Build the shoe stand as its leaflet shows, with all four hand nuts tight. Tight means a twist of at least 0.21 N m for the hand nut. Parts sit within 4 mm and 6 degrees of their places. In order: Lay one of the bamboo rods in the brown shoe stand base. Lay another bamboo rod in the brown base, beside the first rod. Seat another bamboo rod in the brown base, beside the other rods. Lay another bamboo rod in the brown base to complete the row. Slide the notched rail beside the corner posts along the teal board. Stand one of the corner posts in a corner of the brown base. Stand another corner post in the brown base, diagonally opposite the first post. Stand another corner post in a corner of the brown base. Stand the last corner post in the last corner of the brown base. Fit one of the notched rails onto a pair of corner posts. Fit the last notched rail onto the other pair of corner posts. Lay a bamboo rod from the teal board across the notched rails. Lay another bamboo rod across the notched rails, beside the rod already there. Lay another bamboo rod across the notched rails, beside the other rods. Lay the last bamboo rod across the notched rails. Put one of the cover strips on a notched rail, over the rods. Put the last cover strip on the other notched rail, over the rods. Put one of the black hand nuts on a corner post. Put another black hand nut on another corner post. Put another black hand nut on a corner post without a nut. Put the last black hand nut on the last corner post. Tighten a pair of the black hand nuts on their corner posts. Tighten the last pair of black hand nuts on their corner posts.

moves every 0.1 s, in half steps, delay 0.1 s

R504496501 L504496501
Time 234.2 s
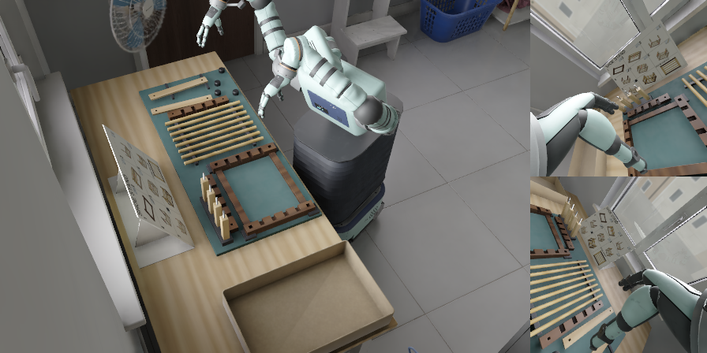C549 R459776660500600500433500426080t513490603i518589604m503590605e504775730 L514776569500600500567500574081t513510603i518411604m503410605e589762552

R506490503 L506490503e503490505
R507476505500500502500e506476503 L507476505500500502500e516468514
R509460507498500502500e513454508 L509458507e523446521
R509450505498500502500e511440508 L509448505498500502500e523436525
R505442505e507434505 L508440503e519436527
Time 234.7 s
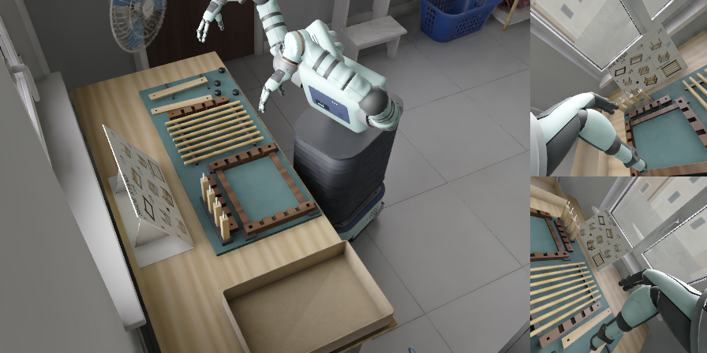C549 R460770661500600499433499426080t513490603i518589604m503590605e507770731 L515770570500600500567501574081t513510603i518411604m503410605e593755555

R502448500e502438502 L504448501e511446522
R501456496e497446504 L500458498e508452515
R500462498e497450508 L501462496e507456511
R502458498e499448506 L500458498e507456511
R504458499e497448506 L502460500e505456511
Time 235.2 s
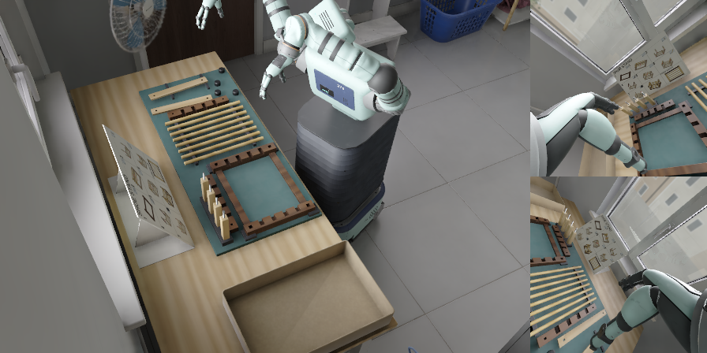C549 R460757662499600499433499426080t513490603i518589604m503590605e508753733 L515757571500600499567501574081t513510603i518411604m503410605e597739561

R502458500e495450503 L504460499e505456511
R502460498500500500500e495450503 L503460496e503458510
R501462496e494450501 L501464496e501460510
R499470496500500500500e494454503 L499472496502500500500e501464506
R499484496e494470503 L499486496e498476502
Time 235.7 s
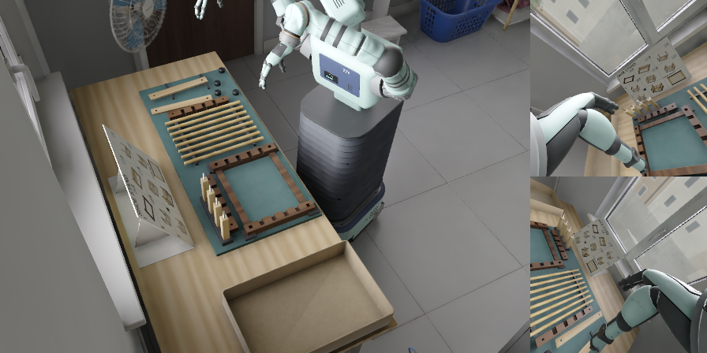C549 R460747661500600500433500426080t513490603i518589604m503590605e508739734 L515746570500600499567501574081t513510603i518411604m503410605e599726565

R501496496500500500500 L501498496
L503502496500500500500
L502498498
hold
hold
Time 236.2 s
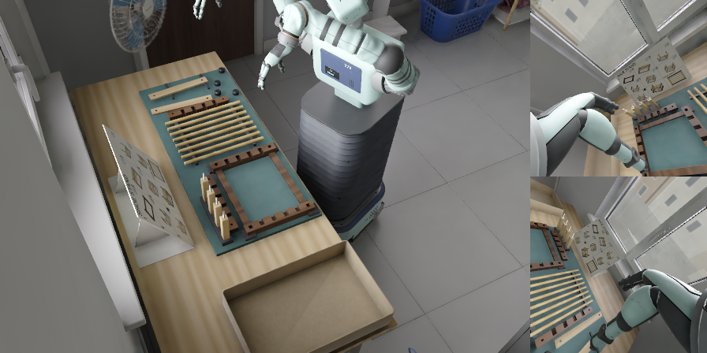C549 R459747660500600500433500426080t513490603i518589604m503590605e508735735 L514747569500600500567500574081t513510603i518411604m503410605e599723565

L533504494500504500500
L563518482500510500500
L585526471500514500500
L597532467500516500500
L603536468500516498500
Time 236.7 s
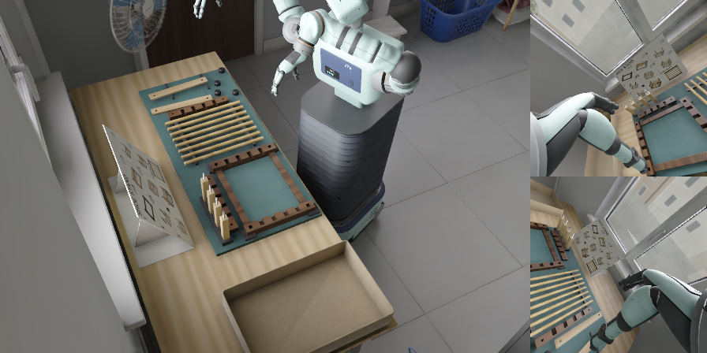C549 R459746660500600500433500426080t513490603i518589604m503590605e508735735 L527752565499600499573501569081t513510603i518411604m503410605e610725557

L603534470502516498500
R501496504 L603534470502516498500
L603534470500516498500
L603536470500516498500
L603536468500516498500
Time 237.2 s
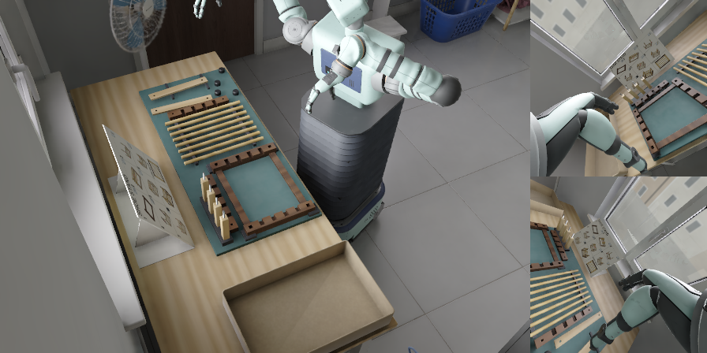C549 R459746660500600500433500426080t513490603i518589604m503590605e508735735 L555762557499600500582501557081t513510603i518411604m503410605e640737546

L603536468500518498500
L601536469500518498500
L601536469500516498500
L601534467500516498500
L601534469502516498500
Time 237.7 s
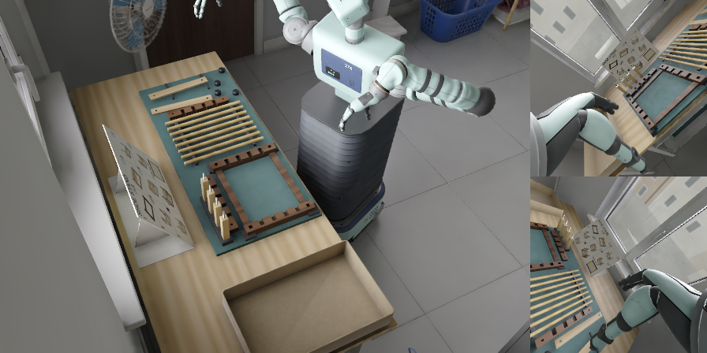C549 R459746660500600500433500426080t513490603i518589604m503590605e508735735 L582773548499600499590501543081t513510603i518411604m503410605e671752553

L601536469502516498500
L601536469500516498500e567544570
L601536469498516498500e554546566
L599536469500516498500e544542562
L599536469500516498500e533538555
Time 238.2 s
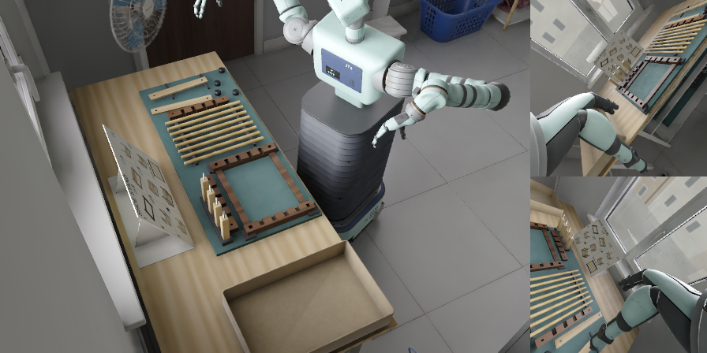C549 R459746660500600500433500426080t513490603i518589604m503590605e508735735 L610784539499600500596501529081t513510603i518411604m503410605e693764573

L597534469500516498500e526532548
L595534470500516498500e517528537
L576528478498512498500
L555518483498508498500
L529508492
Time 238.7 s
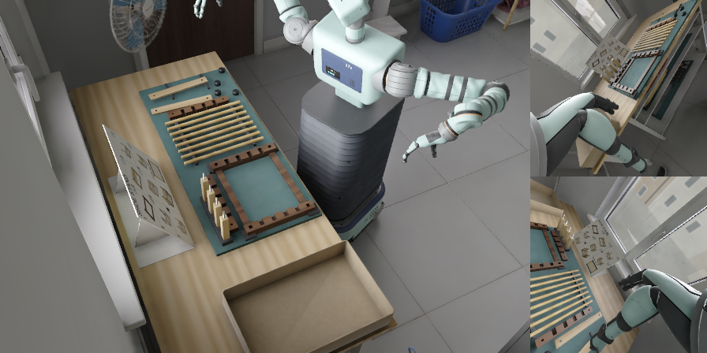C549 R460746660500600500433500426080t513490603i518589604m503590605e508735735 L633794532499600500599501515081t513510603i518411604m503410605e699774586

L510500499500502498500
hold
hold
hold
hold
L502494502
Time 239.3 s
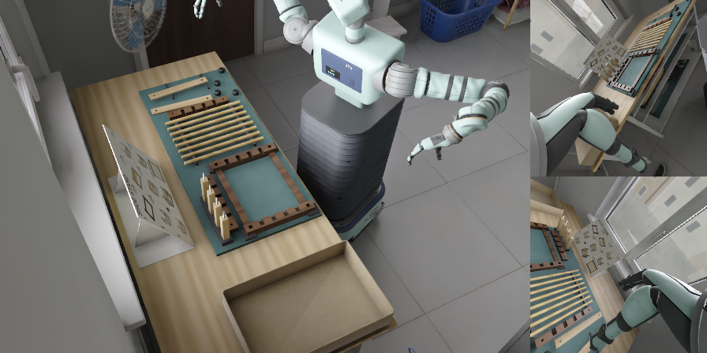C549 R459746660500600500433500426080t513490603i518589604m503590605e508735735 L635794531500600500599500514081t513510603i518411604m503410605e700774587

hold
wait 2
R500498502 L502496502
R496504501500496498500
R488514498498490498500e472522500
R477526493497486495500e452538500
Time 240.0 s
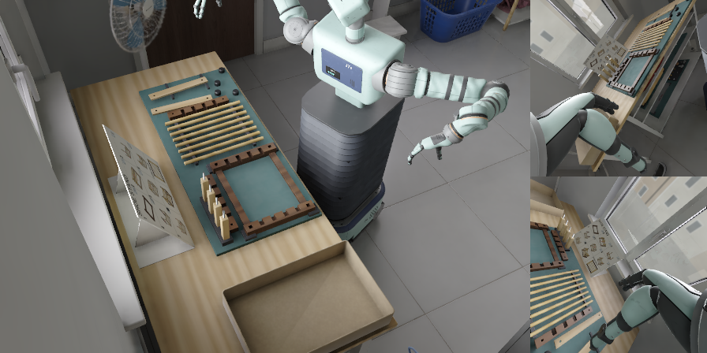C549 R459747660501600500434500425080t513490603i518589604m503590605e507736734 L636794531500600500599500514081t513510603i518411604m503410605e700774587

R467540488497480494500e436552493
R465554475497472494500e423566486
R467566459497464494500e415578472
R472572440497460495500e411586456
R483578419498454498500e410592433
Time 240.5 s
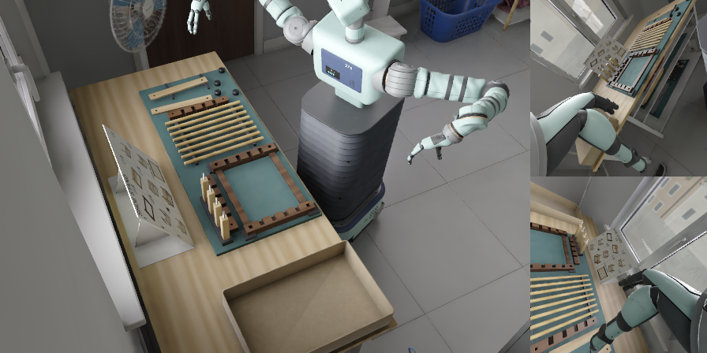C549 R451759654507600498453501412080t513490603i518589604m503590605e489751731 L635794531500600500599500514081t513510603i518411604m503410605e700774587

R497580401498450498500
R516576385498448500500
R533568377497448504500
R549560373497448506500e460572378
R561550381497450506500e476564380
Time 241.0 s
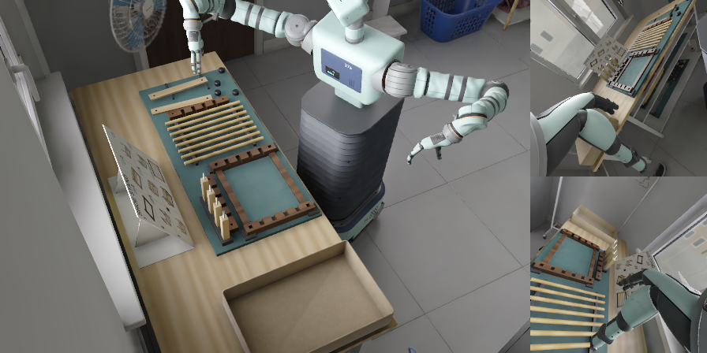C549 R453783622508600501504501400080t513490603i518589604m503590605e466779700 L635794531500600500599500514081t513510603i518411604m503410605e700774587

R567538394497454508500e490550392
R567528410497462508500e499536403
R558520431497470508500e505528422
R543512453495478505500e506520444
R526504475496488501500e504512468
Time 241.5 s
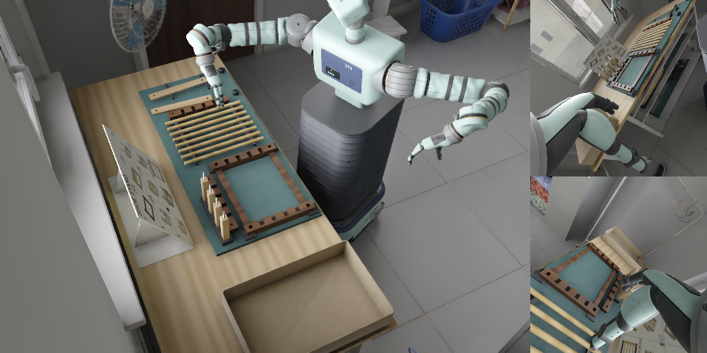C549 R468792598501600502538501407080t513490603i518589604m503590605e465787678 L636794531500600500599500514081t513510603i518411604m503410605e700774587

R511500493498496500500
hold
R499498504500500500500
hold
R500502502t500502501i500498501m500497500
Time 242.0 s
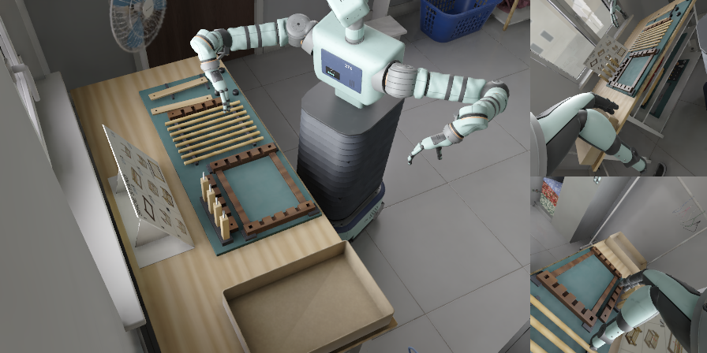C549 R471793594500600500543500410080t513490603i518589604m503590605e466788674 L636794531500600500599500514081t513510603i518411604m503410605e700774587

R499524504t500508501i500492501m500492500
R499550504t500511501i500489501m500488500
R499574504t500512500i500488500m500488500
R502590502t500512500i500489500m500488500
R502598502t500512500i500489500m500488500
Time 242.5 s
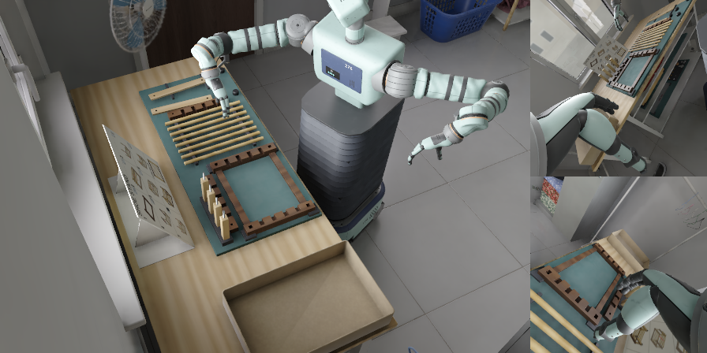C549 R471806594500600500543500410062t513502604i518576605m503577605e467798678 L636794531500600500599500514081t513510603i518411604m503410605e700774587

R500598502t500514500i500488500m500488500e519572511
R502598502t500513500i500489500m500488500
R502598502t500511500i500489500m500489500
R499596504t500503499i500496499m500498499
R499588504t501516496i500488497m500494498
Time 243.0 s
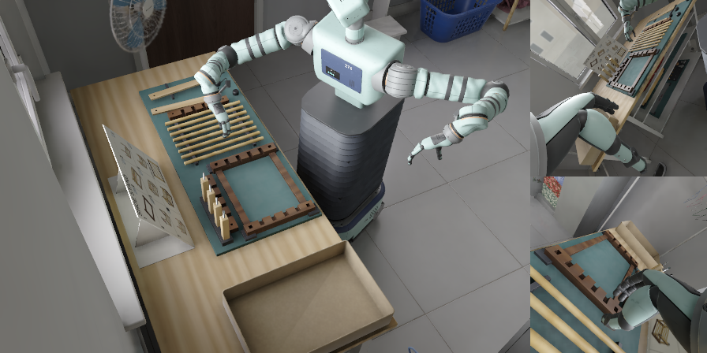C549 R471831594501600500543500410030t513518605i518561606m503561605e471813681 L636794531500600500599500514081t513510603i518411604m503410605e700774587

R502570502t500502500i500498500m500498500
R502550502t501508498i500494499m500496499
R500524502t502518493i499487496m500492498
R502506502t500496501i500502501m500500501
hold
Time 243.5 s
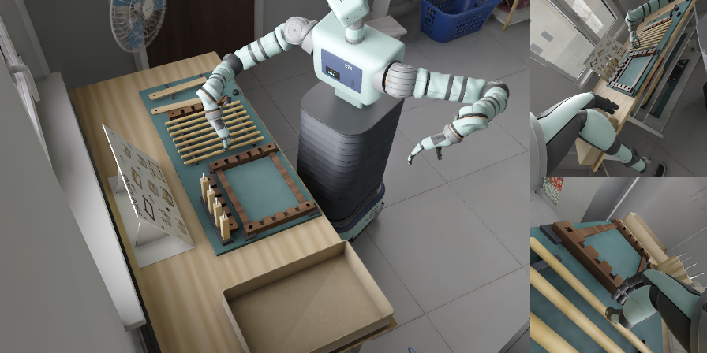C549 R471849594500600500543500410009t514530602i517550603m503555604e476822682 L636794531500600500599500514081t513510603i518411604m503410605e700774587

R500496502
hold
hold
hold
hold
R502494502
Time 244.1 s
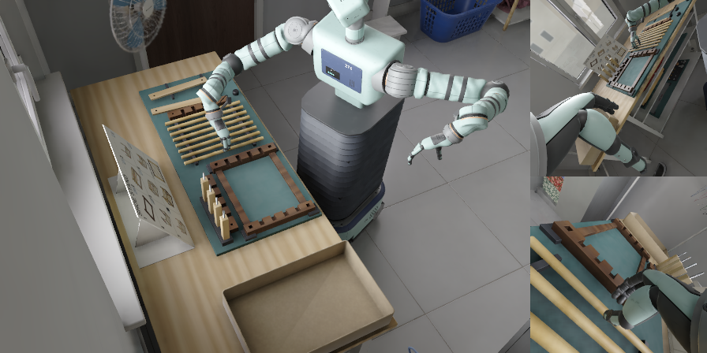C549 R471849594500600500543500410021t513522604i518556606m503556605e476822682 L636794531500600500599500514081t513510603i518411604m503410605e700774587

R501494504
hold
hold
hold
R500512502e509514495
R500526502
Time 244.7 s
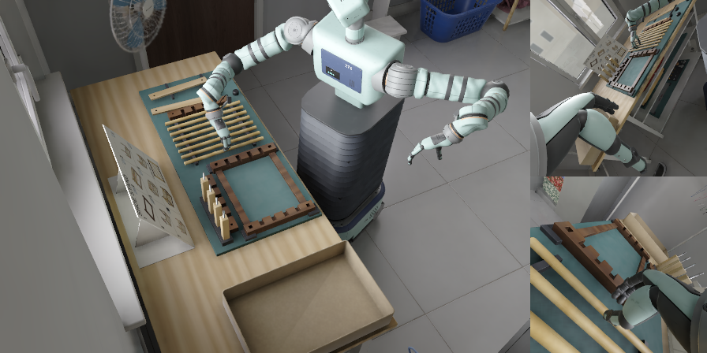C549 R471849594500600500543500410021t513522604i518556606m503556605e476822683 L636794531500600500599500514081t513510603i518411604m503410605e700774587

R502530502498500502500
R502524502
R499512504
R499504504
hold
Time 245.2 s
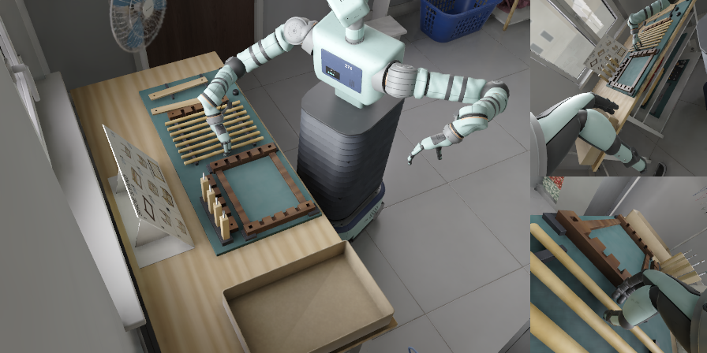C549 R471855594500600499543500410021t513522604i518556606m503556605e478827683 L636794531500600500599500514081t513510603i518411604m503410605e700774587

hold
Rt499505500i500497500m500496500
Rt498503501i501497500
Ri501497500
Rt500505500i500497500m500496500
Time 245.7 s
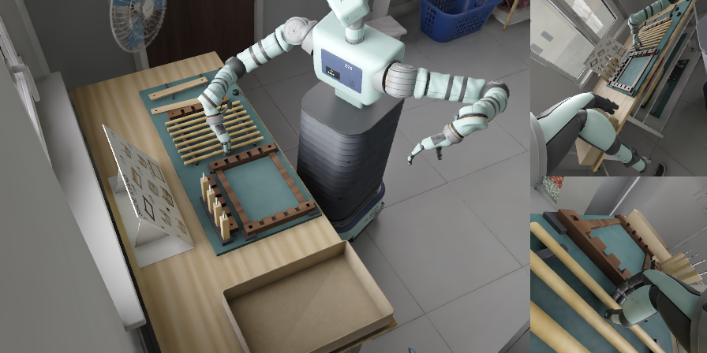C549 R471856594500600499543500410016t512525605i518554606m503553606e479827683 L636794531500600500599500514081t513510603i518411604m503410605e700774587

Rt501507500i500497500
Rt501507499i500497500m500496500
Rt501508499i500497500m500496500
Rt502510498
Rt502511497i499497500m499496500
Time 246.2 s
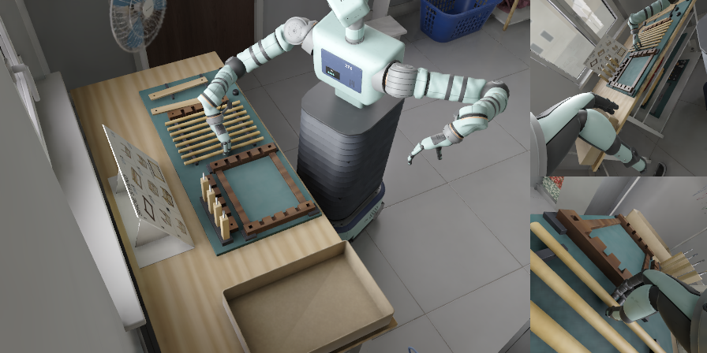C549 R471856594500600499543500410010t512528605i518551606m503551607e478827683 L636794531500600500599500514081t513510603i518411604m503410605e700774587

Rt502511497
hold
Rt501511497i500496499
R500494500
R502480500
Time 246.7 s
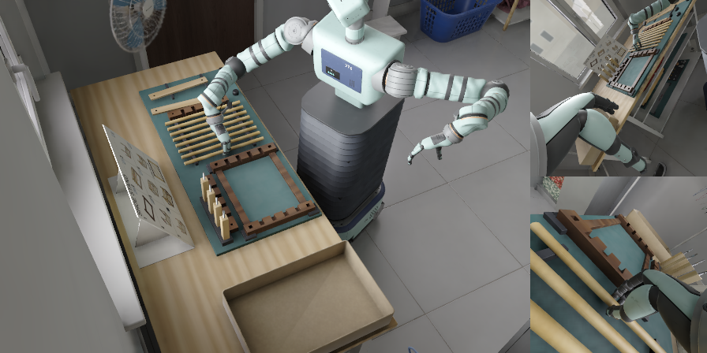C549 R471855595500600499543500410009t512529605i518552607m502552608e478827683 L636794531500600500599500514081t513510603i518411604m503410605e700774587

R503462496500504500500
R509452479500518500500
R517450462500534500500
R521464448500548500500
R524480439500554500500e511502451
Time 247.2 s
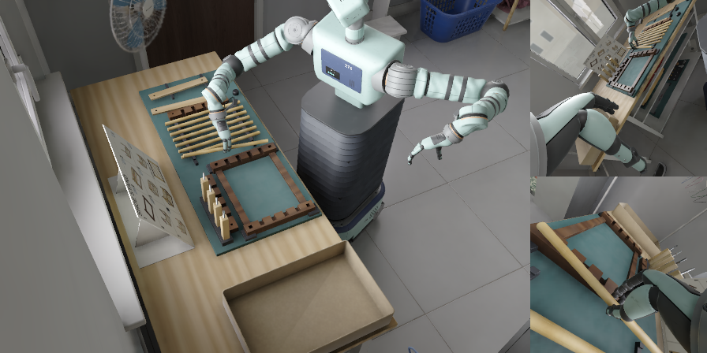C549 R474846588499600500526500403009t512530605i518553607m502552608e476823680 L636794531500600500599500514081t513510603i518411604m503410605e700774587

R527490433498558500500
R527492433498560500500
R527492435500558500500
R527492435500558502500
R527494433498558502500
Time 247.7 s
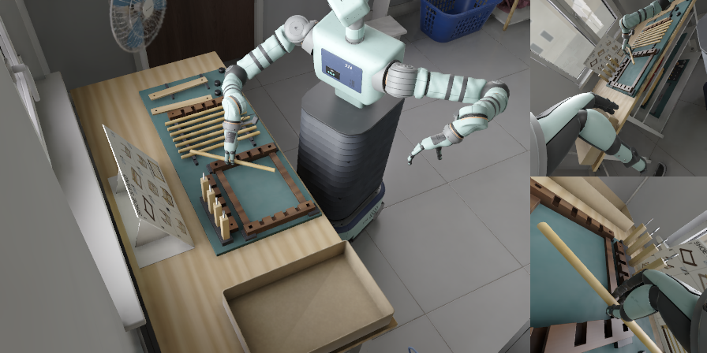C549 R481844570500600501472501404009t512530605i518553607m502552608e480822664 L636794531500600500599500514081t513510603i518411604m503410605e700774587

R527494433498560502500
R527492435500560502500
R525492435500558502500
R525496437500556502500
R524500443500552502500
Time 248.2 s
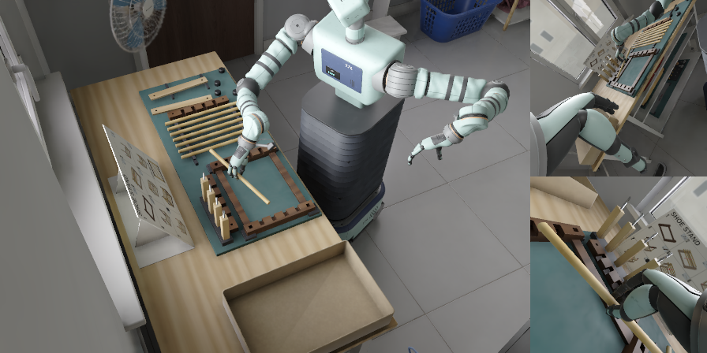C549 R488843551500600501425501434009t512530605i518553607m502552608e493819640 L636794531500600500599500514081t513510603i518411604m503410605e700774587

R519514462500538502500
R511526481500522502500
R503520494
hold
hold
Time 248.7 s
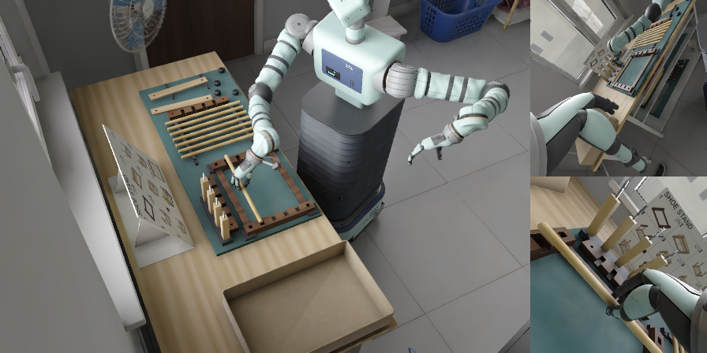C549 R491847543500600501411500454009t512530605i518553607m502552608e505814628 L636794531500600500599500514081t513510603i518411604m503410605e700774587

hold
hold
R503500505504498503500
R505502505508496503500
R503506505
R501512504
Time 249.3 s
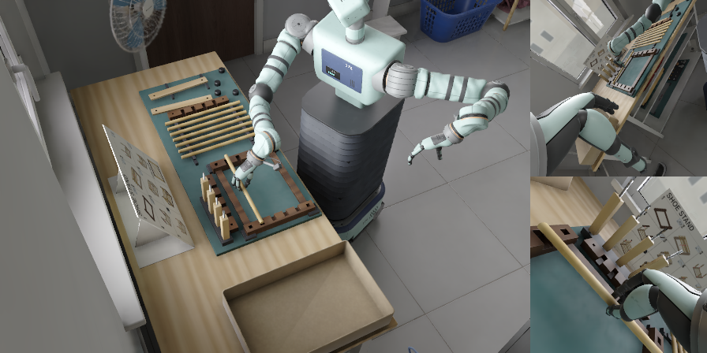C549 R491848543498600504412500452009t512530605i518553607m502552608e506814627 L636794531500600500599500514081t513510603i518411604m503410605e700774587

R499514504
R500514502
R502508498500500502500
R505500497
R502500498498500500500
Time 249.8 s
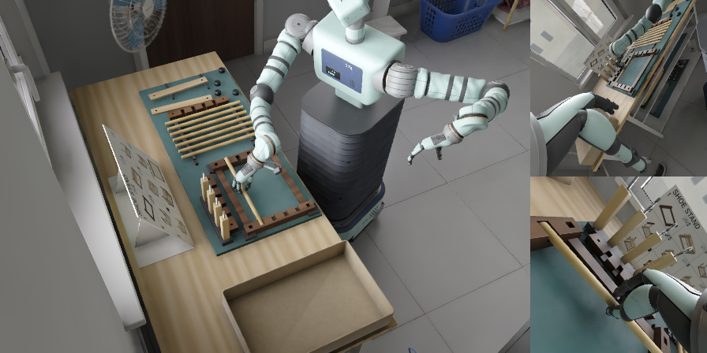C549 R491852543498600505412500452009t512530605i518553607m502552608e507815627 L636794531500600500599500514081t513510603i518411604m503410605e700774587

R502504500496500497500
R502504502494500497500
R499504504494500497500
R499502504496500497500
R499500504t502505499
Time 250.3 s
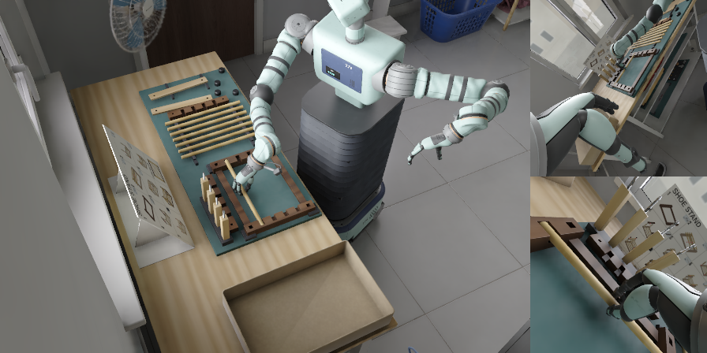C549 R492853543499600502412500452009t512530605i518553607m502552608e506816628 L636794531500600500599500514081t513510603i518411604m503410605e700774587

hold
Rt503506499
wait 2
Rt500503499i500498499m500498499
R501496504t499500500i500501500m500501500
Rt499499500
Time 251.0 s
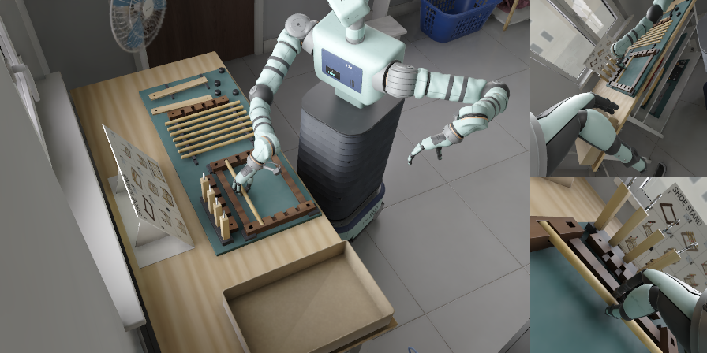C549 R492854543500600501412500452010t513529606i518552607m502551608e506816628 L636794531500600500599500514081t513510603i518411604m503410605e700774587

R499492504t500498500i500502500m500502500
R499480504t500498500i500502500m500502500
R499468508500496500500t500497500i500503500m500503500
R493464525498482500500t500493499i500506499m501506498
R481466548500466500500i499503499m501504498
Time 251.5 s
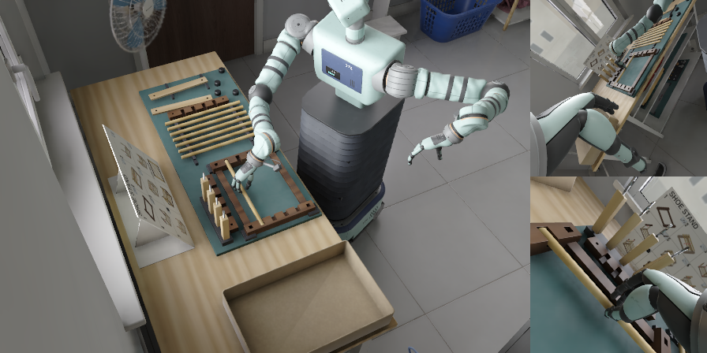C549 R491849544500600501414500450016t512526606i518556607m502555608e505816629 L636794531500600500599500514081t513510603i518411604m503410605e700774587

R473476567500454500500t500496499i499501499m501502498e429524575
R469488579500446498500
R469494583500442498500i500499500
R469494581500440498500m501499500
R469494581502440498500t500501500i500499500
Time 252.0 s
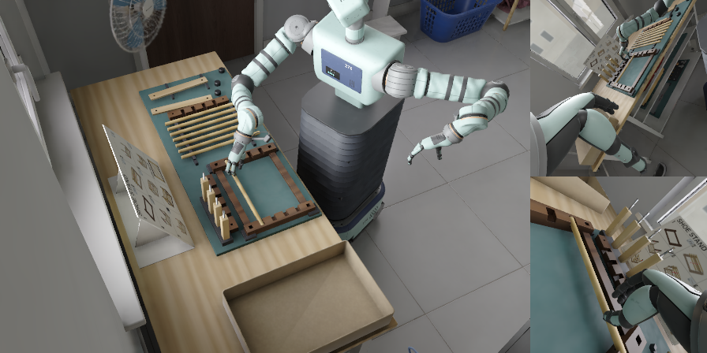C549 R483845564499600500451499413023t512521605i518557606m503558606e484823656 L636794531500600500599500514081t513510603i518411604m503410605e700774587

R469494581502442498500
R467494582500442498500
R467494582500440498500
R467494580500440498500
R467494580500442498500
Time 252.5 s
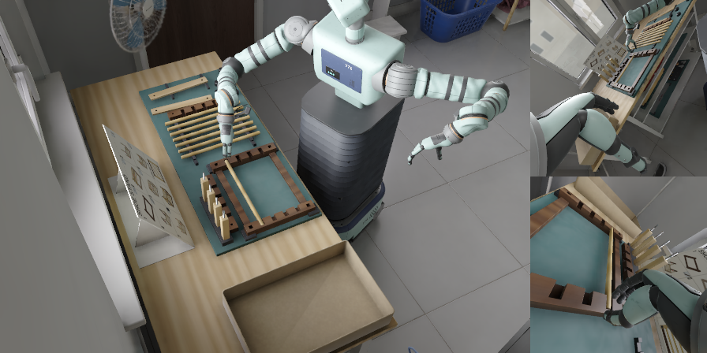C549 R475844584499600500499500400022t512522605i518557606m504557606e476822675 L636794531499600500599501514081t513510603i518411604m503410605e700774587

R467496578500444498500
R472500573500448498500e495492540
R481514552500462498500
R488528529502480498500
R494520511502492500500
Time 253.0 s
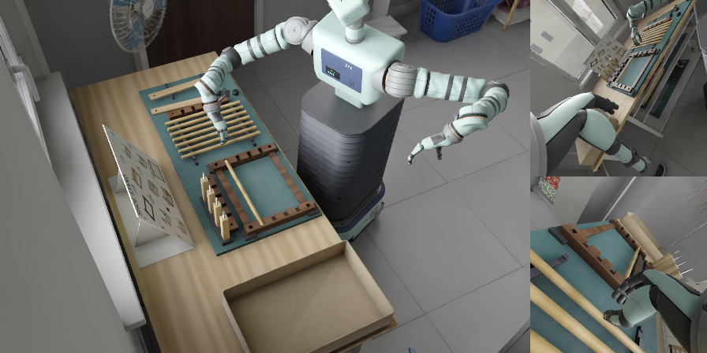C549 R468846601500600499542499409022t512522605i518557606m504557606e474820689 L636794531500600500599500514081t513510603i518411604m503410605e700774587

R499506504
hold
hold
R499512504
R499526504
R502528502
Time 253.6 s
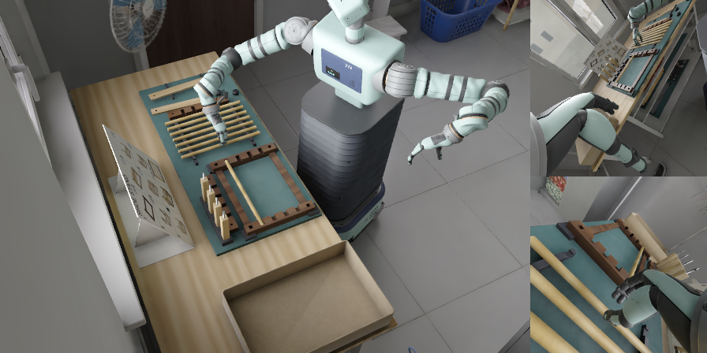C549 R468850602500600500543500410022t512522605i518557606m504557606e475821690 L636794531500600500599500514081t513510603i518411604m503410605e700774587

R502524502
R502514502
hold
R500498502
hold
